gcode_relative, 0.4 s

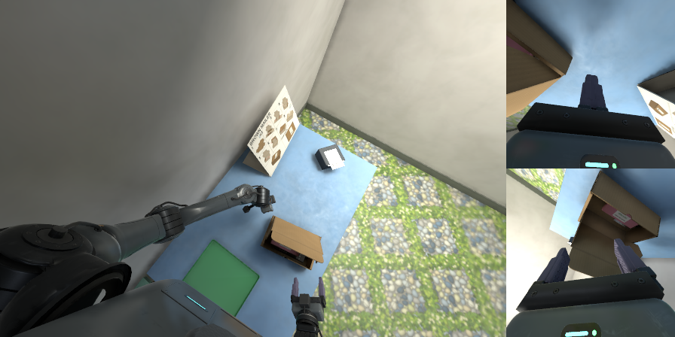R 192 -224 1036, 72 9 -68, -51 73 -45, 84. L 402 53 916, 14 -16 -98, 72 69 -1, 0. Base. Camera 209 28 1878, 32 18 -93, 49 -87 0

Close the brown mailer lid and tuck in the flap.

T1 G91 G1 X9.9 Y10.0 Z14.5 A-13.8 B2.0 C12.8 S83.9
T2 G91 G1 X12.5 Y-93.2 Z2.1 A-3.8 B-4.5 C-28.2 S0.0
